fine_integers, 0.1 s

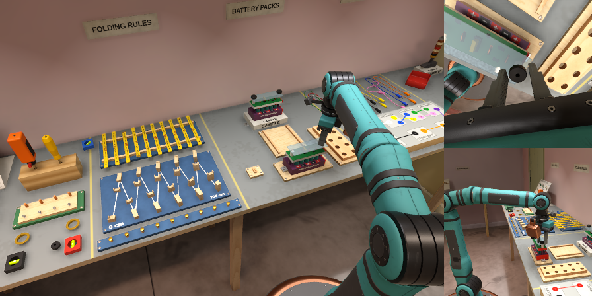R 391 -360 122, 0 0 -100, 31 -95 0, 33. Camera 63 454 809, 54 -51 -67, -69 -72 -2
39143,-36049,12210,31018,4969,-5,3277

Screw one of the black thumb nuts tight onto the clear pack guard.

39116,-36039,12262,31400,1373,-18,1852
